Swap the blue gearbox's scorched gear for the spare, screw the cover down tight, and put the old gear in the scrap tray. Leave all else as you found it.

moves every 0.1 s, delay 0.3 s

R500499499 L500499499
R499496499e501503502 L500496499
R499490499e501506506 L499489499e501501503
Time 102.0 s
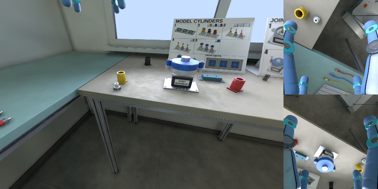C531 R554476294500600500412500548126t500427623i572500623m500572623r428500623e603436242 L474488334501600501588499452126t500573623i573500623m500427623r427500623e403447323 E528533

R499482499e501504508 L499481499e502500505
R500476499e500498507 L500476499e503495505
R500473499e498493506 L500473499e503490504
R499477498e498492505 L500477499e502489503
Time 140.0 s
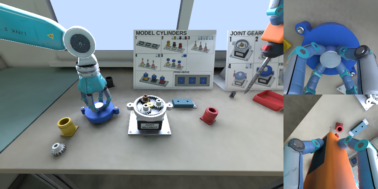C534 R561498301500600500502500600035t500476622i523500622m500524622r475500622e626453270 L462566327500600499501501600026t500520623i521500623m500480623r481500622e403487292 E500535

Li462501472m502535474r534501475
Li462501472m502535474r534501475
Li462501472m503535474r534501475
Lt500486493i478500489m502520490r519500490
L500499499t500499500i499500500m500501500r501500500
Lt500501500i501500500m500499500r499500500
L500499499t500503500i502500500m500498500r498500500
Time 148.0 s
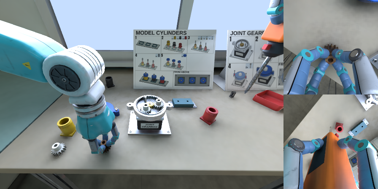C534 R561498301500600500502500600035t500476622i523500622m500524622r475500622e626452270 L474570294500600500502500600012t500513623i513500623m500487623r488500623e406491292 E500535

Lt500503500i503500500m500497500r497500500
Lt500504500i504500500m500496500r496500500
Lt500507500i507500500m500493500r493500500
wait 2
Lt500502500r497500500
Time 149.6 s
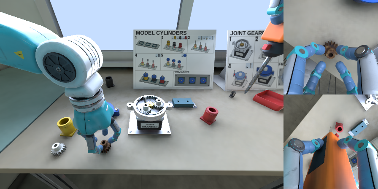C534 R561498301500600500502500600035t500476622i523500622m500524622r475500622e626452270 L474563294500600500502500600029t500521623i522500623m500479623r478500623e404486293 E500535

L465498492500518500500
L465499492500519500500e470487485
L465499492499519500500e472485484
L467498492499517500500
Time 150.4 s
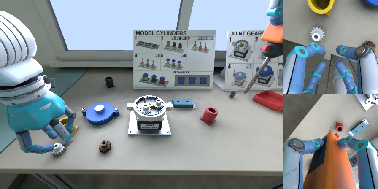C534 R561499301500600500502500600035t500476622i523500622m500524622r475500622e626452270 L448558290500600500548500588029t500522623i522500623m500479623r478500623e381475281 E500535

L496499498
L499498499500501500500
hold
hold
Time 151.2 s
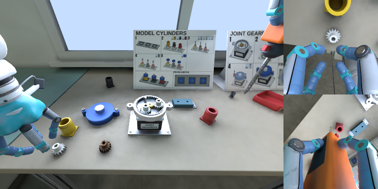C534 R561499301500600500502500600035t500476622i523500622m500524622r475500622e626452270 L441558289500600500559500581029t500522623i522500623m500479623r478500623e377474278 E500535

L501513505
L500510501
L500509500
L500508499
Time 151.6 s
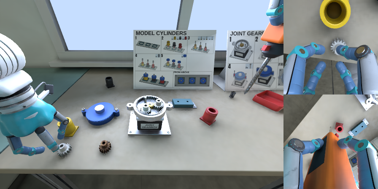C534 R561499301500600500502500600035t500476622i523500622m500524622r475500622e626452270 L442565292500600500559500581029t500522623i522500623m500479623r478500623e379479280 E500535

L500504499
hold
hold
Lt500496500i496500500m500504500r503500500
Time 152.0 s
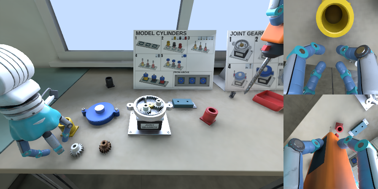C534 R561499301500600500502500600035t500476622i523500622m500524622r475500622e626452270 L442570293500600500559500581029t500522623i522500623m500479623r478500623e380481280 E500535

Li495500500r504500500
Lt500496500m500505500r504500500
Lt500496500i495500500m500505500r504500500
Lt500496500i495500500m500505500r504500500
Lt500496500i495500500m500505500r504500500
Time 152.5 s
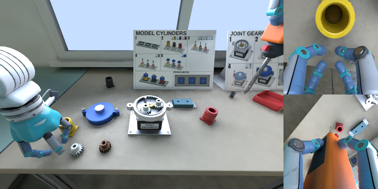C534 R561499301500600500502500600035t500476622i523500622m500524622r475500622e626452270 L442570293500600500559500581022t500518623i518500623m500482623r481500623e380481280 E500535

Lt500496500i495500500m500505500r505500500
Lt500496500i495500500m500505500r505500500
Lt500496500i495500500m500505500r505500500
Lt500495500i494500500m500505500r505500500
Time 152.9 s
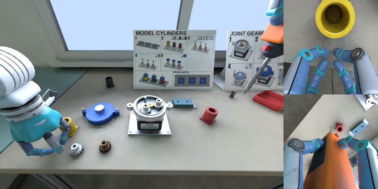C534 R561499301500600500502500600035t500476622i523500622m500524622r475500622e626452270 L442570293500600500559500581012t500513623i513500623m500487623r485500623e380481280 E500535

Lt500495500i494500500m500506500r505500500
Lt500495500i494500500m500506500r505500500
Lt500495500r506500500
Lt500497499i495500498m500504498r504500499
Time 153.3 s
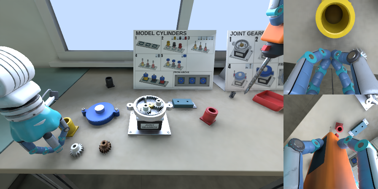C534 R561499301500600500502500600035t500476622i523500622m500524622r475500622e626452270 L442570293500600500559500581003t500508623i508500624m500492624r490500623e380481280 E500535

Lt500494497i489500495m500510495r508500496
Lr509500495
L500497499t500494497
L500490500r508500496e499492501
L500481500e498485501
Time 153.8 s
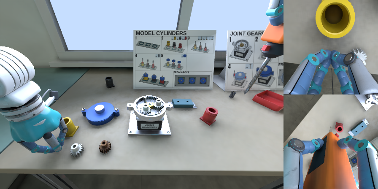C534 R561499301500600500502500600035t500476622i523500622m500524622r475500622e626452270 L442570293500600500559500581000t500507624i507500625m500493625r492500624e380481280 E500535

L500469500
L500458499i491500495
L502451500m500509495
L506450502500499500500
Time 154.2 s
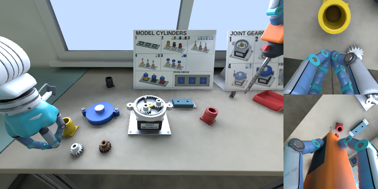C534 R561499301500600500502500600035t500476622i523500622m500524622r475500622e626452270 L442562293500600500559500581000t500507624i507500625m500493625r493500624e379475280 E500535

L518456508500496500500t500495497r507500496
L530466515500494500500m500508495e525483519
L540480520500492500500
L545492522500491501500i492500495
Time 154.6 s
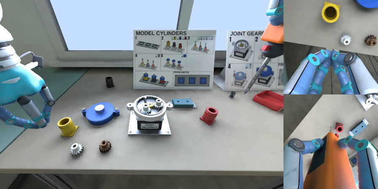C534 R561499301500600500502500600035t500476622i523500622m500524622r475500622e626452270 L446542295500600501557499582000t500507624i507500625m500494625r492500624e379464280 E500535

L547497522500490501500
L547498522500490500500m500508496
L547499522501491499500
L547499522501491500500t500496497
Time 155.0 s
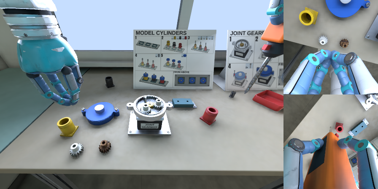C534 R561498301500600500502500600035t500476622i523500622m500524622r475500622e626452270 L465536304499600500545501589000t500507624i507500625m500493624r492500624e396463291 E500535

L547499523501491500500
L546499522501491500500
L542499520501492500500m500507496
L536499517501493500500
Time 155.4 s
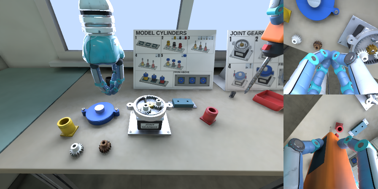C534 R561498301500600500502500600035t500476622i523500622m500524622r475500622e626452270 L486536314500600500532501595000t500507623i507500625m500493624r493500624e417466298 E500535

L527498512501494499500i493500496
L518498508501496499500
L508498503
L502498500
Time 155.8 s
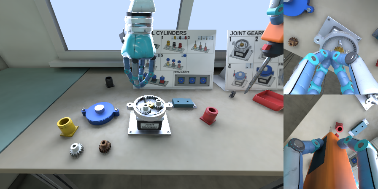C534 R561498301500600500502500600035t500476622i523500622m500524622r475500622e626452270 L502536321500600500521501598000t500507623i507500624m500493624r493500624e434469299 E500535

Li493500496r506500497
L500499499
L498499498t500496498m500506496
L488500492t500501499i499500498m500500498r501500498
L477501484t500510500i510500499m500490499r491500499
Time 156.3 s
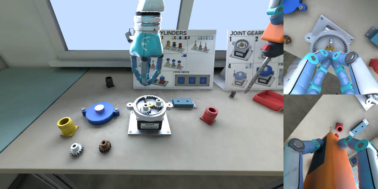C534 R561498301500600500502500600035t500476622i523500622m500524622r475500622e626452270 L504536322500600500520500598000t500507623i507500624m500493624r493500624e437469299 E500535

L466501477t500516499i517500499m500483499r485500499e464492500
L458501473t500514500i516500500m500484500r486500500
L456501471499500500500i511500500
L456502470i504500500m500495500
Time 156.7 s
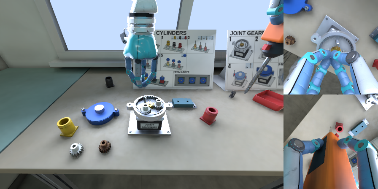C534 R561498301500600500502500600035t500476622i523500622m500524622r475500622e626452270 L498537318500600500520500598009t500512623i511500623m500490623r489500623e426467299 E500535

L456507471m500499500
L458513472t500499500
L461521474i499500500m500501500r501500500
L465528477r501500500
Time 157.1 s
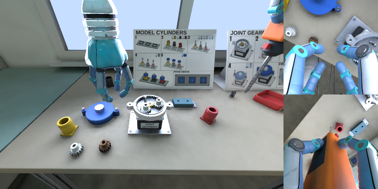C534 R561498301500600500502500600035t500476622i523500622m500524622r475500622e626452270 L478538306500600500520499598033t500523623i523500623m500476623r478500623e406465295 E500535

L471529480
L477526484
L483520488i499500500m500501500
L489514492
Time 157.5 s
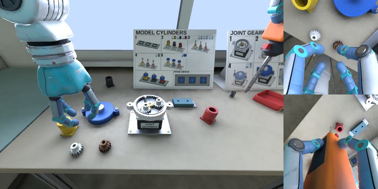C534 R561498301500600500502500600035t500476622i523500622m500524622r475500622e626452270 L461549296500600500520500598032t500522623i523500623m500477623r478500623e393471290 E500535

L494506495
hold
L500499499
hold
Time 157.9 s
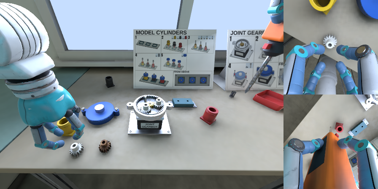C534 R561498301500600500502500600035t500476622i523500622m500524622r475500622e626452270 L455557292500600500520500598031t500522623i522500623m500478623r478500623e388474287 E500535

L500501499
L501509500
Ri465499476r537499475 L502518501
L501519501e506511502
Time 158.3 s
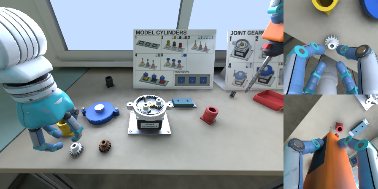C534 R561498301500600500502500600035t500476622i523500622m500524622r475500622e626452270 L454558292500600500520500598031t500522623i522500623m500478623r478500623e388475287 E500535

L500517500
L500514499
L500511498
L500505499
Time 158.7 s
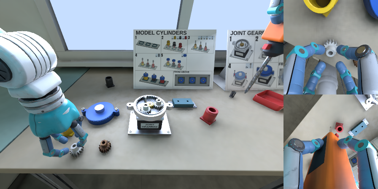C534 R561498301500600500502500600035t500476622i523500622m500524622r475500622e626452270 L455567292500600500520500598031t500522623i522500623m500478623r478500623e391480288 E500535

hold
hold
hold
Lt500496500i496500500m500504500r505500500
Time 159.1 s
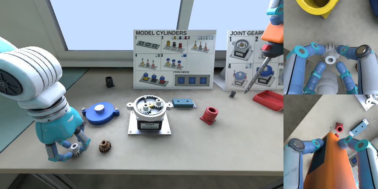C534 R561498301500600500502500600035t500476622i523500622m500524622r475500622e626452270 L455570292500600500520500598031t500522623i522500623m500478623r478500623e391482287 E500535

hold
Lt500496500i496500500r505500500
Lt500496500i495500500m500504500r505500500
Lt500496500i495500500m500504500r505500500
Lt500496500i495500500m500504500r505500500
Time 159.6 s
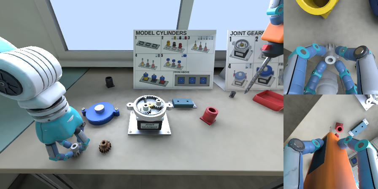C534 R561498301500600500502500600035t500476622i523500622m500524622r475500622e626452270 L455570292500600500520500598024t500518623i519500623m500481623r482500623e391482287 E500535

Lt500496500i495500500m500504500r505500500
Lt500496500i495500500m500504500r506500500
Lt500496500i500500499m500505500r501500499
Lt500498499i495500497m500504498r506500497
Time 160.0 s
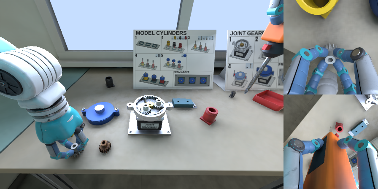C534 R561498301500600500502500600035t500476622i523500622m500524622r475500622e626452270 L455570292500600500520500598015t500514623i514500623m500485623r486500624e391482287 E500535

Lt500495497i489500494m500509495r511500494
Lt500492495i485500492m500513492r515500492
Li486500493
Lm500511494
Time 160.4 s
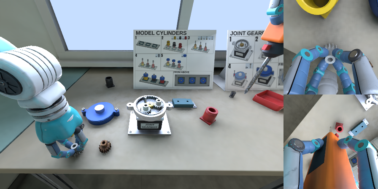C534 R561498301500600500502500600035t500476622i523500622m500524622r475500622e626452270 L455570292500600500520500598013t500513623i513500623m500487623r488500624e391482287 E500535

Ri465499477r537499475
hold
L500494499
L500486499
L500474500
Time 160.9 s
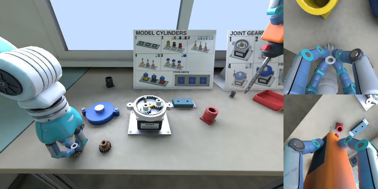C534 R561498301500600500502500600035t500476622i523500622m500524622r475500622e626452270 L455570292500600500520500598011t500512623i513500623m500487622r488500623e391482287 E500535

L500463500
L501454500e496469500
L503449501e497466500
L511452507e506471503
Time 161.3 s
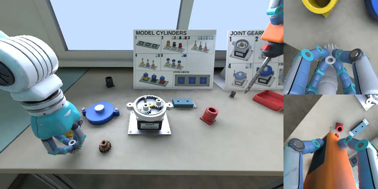C534 R561498301500600500502500600035t500476622i523500622m500524622r475500622e626452270 L455562292500600500520500598011t500512623i513500623m500487622r488500623e389476287 E500535

L523461514499499500500e519478510
L534473521
L541487525500499500500
L544495527
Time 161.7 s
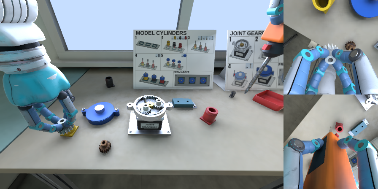C534 R561498301500600500502500600035t500476622i523500622m500524622r475500622e626452270 L459542295500600500520500598011t500512622i513500623m500487622r488500623e392463289 E500535

L545498527501499500500
L545499528501498500500
L545499527
L542499525
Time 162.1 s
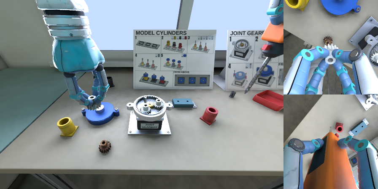C534 R561498301500600500502500600035t500476622i523500622m500524622r475500622e626452270 L477536305500600499518501598011t500512622i513500623m500487622r488500623e410464296 E500535

L537499523501499500500
L530498518
L521498513
L512499507
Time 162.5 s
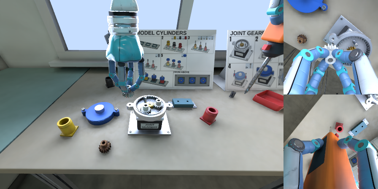C534 R561498301500600500502500600035t500476622i523500622m500524622r475500622e626452270 L496537317500600499517501599011t500512622i513500623m500487622r488500623e430467299 E500535

L505499502
hold
Li488501494r514501492
hold
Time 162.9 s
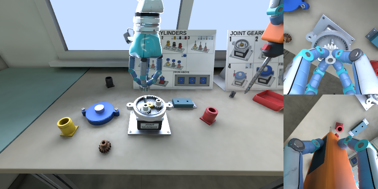C534 R561498301500600500502500600035t500476622i523500622m500524622r475500622e626452270 L504537322499600499516501599011t500512622i513500623m500487622r488500623e437468299 E500535

L499501499501501499500
L499507499501504499500
L499511498500507499500
L500512498500507499500
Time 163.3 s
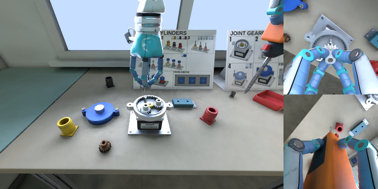C534 R561498301500600500502500600035t500476622i523500622m500524622r475500622e626452270 L505537322500600500516500599011t500512622i513500623m500487622r488500623e437468299 E500535

L500511499501505499500
L500509499
L500508499500501500500
L500508499
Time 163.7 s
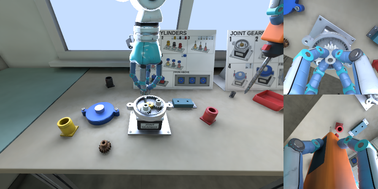C534 R561498301500600500502500600035t500476622i523500622m500524622r475500622e626452270 L504542322502600501525499597011t500512622i513500623m500487622r488500623e437472299 E500535

L500508499
L499507499
L499507499
L500507499
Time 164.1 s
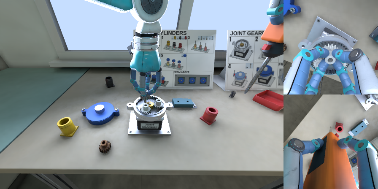C534 R561498301500600500502500600035t500476622i523500622m500524622r475500622e626452270 L505546322502600501526499596011t500512622i513500623m500487622r488500623e437474298 E500535

L500505499
hold
hold
Lt500494497i491501496m500508496r510501495
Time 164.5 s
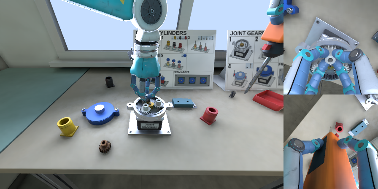C534 R561498301500600500502500600035t500476622i523500622m500524622r475500622e626452270 L504550322502600500526499597011t500512622i513500623m500487622r488500623e438476298 E500535

Lt500498499i497500499m500503499r504500499
Lt500501500i501500500m500499500r499500500
Lt500502500i502500500m500498500r498500500
Lt500503500i503500500m500497500r497500500
Lt500504500i504500500m500496500r496500500
Lt500512500i512500500m500488500r486500499
